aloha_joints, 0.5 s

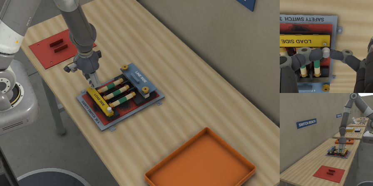R joints -7 31 13 134 -20 17 -68, 407 139 961, -1 5 -100, -13 99 5, 11, tips 0 -19 157, 30 103 173, 0 15 160, -30 103 173. Torso joints 909. Base. Camera 136 -1093 2293, 25 61 -75, 91 -42 -4
[-0.127, 0.549, 0.231, 2.346, -0.353, 0.300, -1.185, 0.07, 0.000, -0.019, 0.157, 0.030, 0.103, 0.173, 0.000, 0.015, 0.160, -0.030, 0.103, 0.173, 0.909, 0.000, 0.000, 0.000]

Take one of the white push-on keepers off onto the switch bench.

[-0.285, 0.509, 0.153, 2.376, -0.117, 0.230, -0.768, 0.00, 0.000, 0.003, 0.142, 0.030, 0.109, 0.169, 0.000, -0.020, 0.132, -0.030, 0.109, 0.169, 0.909, 0.000, 0.000, 0.000]
